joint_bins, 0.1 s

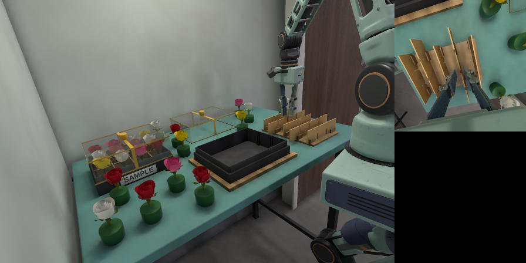R joints 35 20 0 113 0 47 -116, 388 -249 82, 1 0 -100, 99 -16 1, 24. Torso joints 294. Base. Camera -42 590 371, 73 -58 -35, -66 -75 -12

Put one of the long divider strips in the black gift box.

128 132 128 129 128 124 128 44 128 128 128 128
